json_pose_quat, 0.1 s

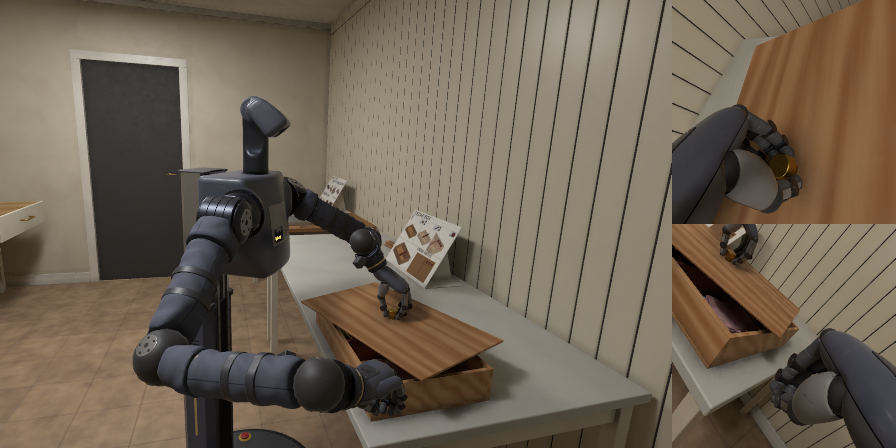R 458 -406 132, 20 35 -91, 45 80 41, 0, tips 15 42 124, 21 51 126, 4 49 125, -12 51 121, -28 53 109. L 457 14 128, -1 3 -100, -99 10 2, 20, tips 16 -30 124, 21 -64 125, 4 -65 125, -12 -59 122, -27 -61 109. Base. Camera 500 -1053 605, -19 96 -21, 98 21 4
{"right": {"position": [0.458, -0.406, 0.132], "rotation": [0.052, 0.248, 0.946, 0.200], "gripper": 0.000, "thumb": [0.015, 0.042, 0.124], "index": [0.021, 0.051, 0.126], "middle": [0.004, 0.049, 0.125], "ring": [-0.012, 0.051, 0.121], "little": [-0.028, 0.053, 0.109]}, "left": {"position": [0.457, 0.014, 0.128], "rotation": [0.006, -0.670, 0.742, 0.017], "gripper": 0.020, "thumb": [0.016, -0.030, 0.124], "index": [0.021, -0.064, 0.125], "middle": [0.004, -0.065, 0.125], "ring": [-0.012, -0.059, 0.122], "little": [-0.027, -0.061, 0.109]}, "base": [0.000, 0.000, 0.000]}

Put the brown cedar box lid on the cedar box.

{"right": {"position": [0.457, -0.406, 0.132], "thumb": [0.015, 0.043, 0.123], "index": [0.022, 0.049, 0.125], "ring": [-0.012, 0.052, 0.121]}, "left": {"position": [0.457, 0.013, 0.131], "rotation": [0.007, -0.654, 0.756, 0.017], "gripper": 0.004, "thumb": [0.016, -0.040, 0.121], "index": [0.020, -0.058, 0.123], "middle": [0.005, -0.061, 0.124]}}
